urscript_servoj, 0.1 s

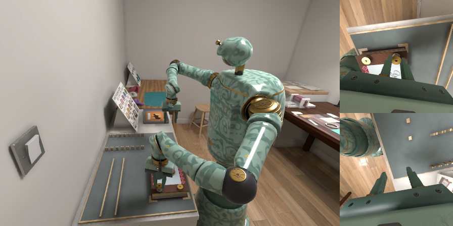R joints 113 46 -112 132 116 -89 20, 358 -173 971, 1 0 -100, 100 1 1, 54. L joints 71 50 -77 108 106 -107 161, 453 241 886, 0 0 -100, 95 -32 0, 23. Torso joints 325. Base. Camera 504 763 1462, -13 -90 -42, -99 13 5
servoj([1.9654, 0.7967, -1.9601, 2.3002, 2.0272, -1.5491, 0.3471]) # right
rq_move(129) # right
servoj([1.2430, 0.8741, -1.3364, 1.8804, 1.8533, -1.8721, 2.8137]) # left
rq_move(201) # left
set_torso([0.325])
set_base([0.000, 0.000, 0.0000])

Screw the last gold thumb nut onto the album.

servoj([1.2375, 0.8701, -1.3386, 1.8816, 1.8449, -1.8669, 2.8169]) # left
rq_move(255) # left
set_base([0.000, 0.000, -0.0002])
